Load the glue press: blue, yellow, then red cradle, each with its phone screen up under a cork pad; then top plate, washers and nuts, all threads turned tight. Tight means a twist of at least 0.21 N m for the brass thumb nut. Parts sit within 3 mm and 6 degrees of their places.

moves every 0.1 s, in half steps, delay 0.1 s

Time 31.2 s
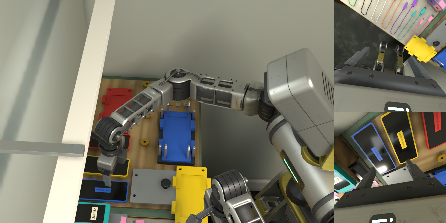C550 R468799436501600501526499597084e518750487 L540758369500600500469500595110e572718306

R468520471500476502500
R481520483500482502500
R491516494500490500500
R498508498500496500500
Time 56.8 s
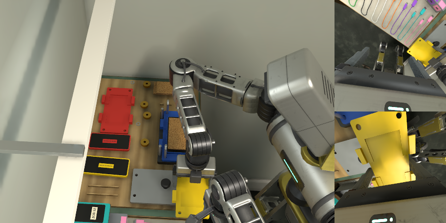C550 R531796427500600500600500496099e523746499 L540758369500600500469500595110e572719306

R489464571
R485486586
R483500597
R482506603
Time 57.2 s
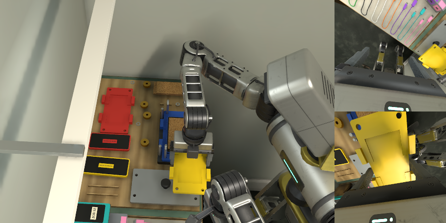C550 R528787442500600500600500496099e534741514 L540758369500600500469500595110e572719306

R482506603
R482506603
R482506601
R485506594
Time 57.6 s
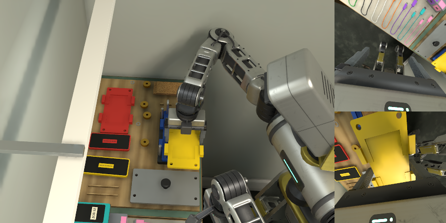C550 R524788465500600500600500496099e556741530 L540758369500600500469500595110e572719306

R488506581
R490508559
R493510538
R495510519
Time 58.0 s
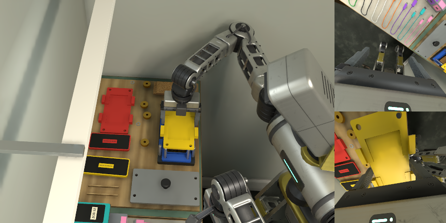C550 R522790483500600500600500496099e571740535 L540758369500600500469500595110e572719306

R499510506
R500506500
hold
hold
